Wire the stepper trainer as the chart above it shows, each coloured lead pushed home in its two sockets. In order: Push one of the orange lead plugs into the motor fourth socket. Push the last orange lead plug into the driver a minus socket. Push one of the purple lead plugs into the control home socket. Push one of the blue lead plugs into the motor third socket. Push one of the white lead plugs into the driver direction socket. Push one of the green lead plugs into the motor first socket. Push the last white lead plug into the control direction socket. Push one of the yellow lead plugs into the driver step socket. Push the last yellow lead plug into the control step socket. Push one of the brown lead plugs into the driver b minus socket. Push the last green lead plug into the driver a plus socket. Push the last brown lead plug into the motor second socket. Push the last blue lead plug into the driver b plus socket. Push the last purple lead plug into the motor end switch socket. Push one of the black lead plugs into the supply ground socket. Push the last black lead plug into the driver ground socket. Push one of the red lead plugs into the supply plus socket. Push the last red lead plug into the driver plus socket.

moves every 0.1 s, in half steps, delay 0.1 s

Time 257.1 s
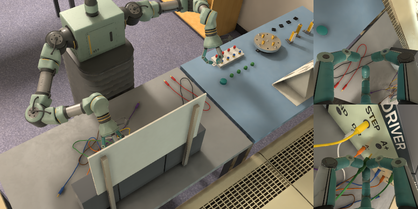C552 R468831441536572441444466424009t500486632i509505632m489508633e379804471 L587803559525583450537444426026t500521633i518490633m482489633e559778654

hold
hold
hold
hold
R497498501
R499498497
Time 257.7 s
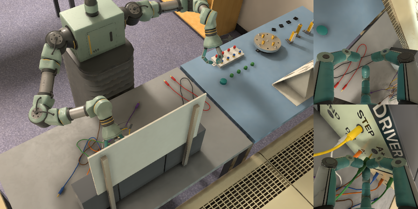C552 R470831438536572441444466425009t500486632i509505632m489508633e380804471 L587803560525583450537444426026t500521633i518490633m482489633e559778654

R500496493
R501496491
R501496491
R502496494
R503496495498500499500
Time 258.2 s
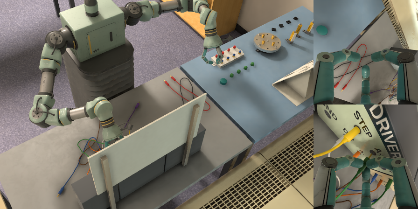C552 R471831436536572441444466425009t500486632i509505632m489508633e381804471 L587803559525583450537444426026t500521633i518490633m482489633e559778654

R503496495497500498500
R503498495497502498500
hold
hold
R497498501498500499500
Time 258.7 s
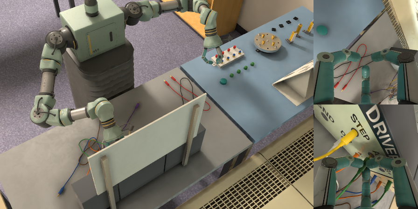C552 R472831435536571439443465426009t500486632i509505632m489508633e382804471 L587803559525583450537444426026t500521633i518490633m482489633e559778654

hold
hold
R498496499495502497500t500509494i499500500m509489491
R501498498492504494500t500510493i497499499m510488490
R502498497484502489500
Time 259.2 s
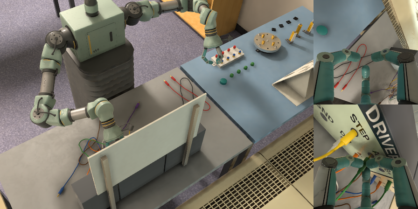C552 R472831435536569438442464427009t500486632i509505632m489508633e382805471 L587803560525583450537444426026t500521633i518490633m482489633e559778654

R503498495480500484500
R502498494475498480500t500511492i496498498m511487489
R502496494473498479500t500510493i499499500m510488490
R502496494474498482500m510487489e484540520
R503496492479498485500t500511492i498499499m511486488
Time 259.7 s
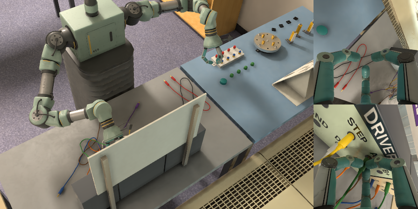C552 R473830434544553428438460433008t500486632i507504632m489507632e378811474 L587803560525583450537444426026t500521633i518490633m482489633e559778654

R505496489487498491500i497498498e498526513
R506496487t500512493i489494489m515490488
R507496486i489494490
R507496486
Ri491495493
